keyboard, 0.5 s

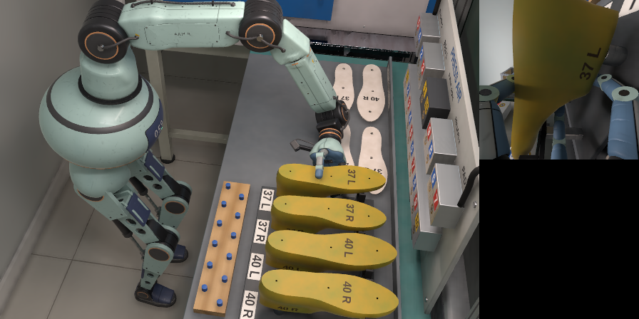R 211 1046 861, -17 8 -98, 33 94 2, 79, tips 0 -64 145, 49 31 147, -17 11 145. Base. Camera 1137, 0 74 68, 100 0 0

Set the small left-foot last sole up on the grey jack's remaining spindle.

> d3 w5 i1 z11 thumb 0 -39 2 index 22 23 2 middle -18 26 11
